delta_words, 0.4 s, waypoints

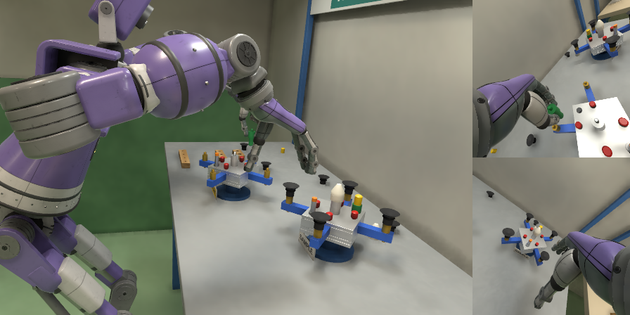R 95 218 639, 0 100 0, 98 0 22, 96, tips 15 -12 123, 21 106 124, 4 106 125, -13 107 122. L 68 274 1116, 0 100 0, -98 0 18, 15, tips 15 -31 124, 24 -62 125, 7 -60 125, -10 -43 56. Base. Camera 468, 2 31 95, 100 -6 0

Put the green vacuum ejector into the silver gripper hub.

R right 0 tipaway 0t500500500r500500500 L right 3 down 22 near 43 tipaway 0 close 14t501487496i499507498m499506497r500500500 B500500500
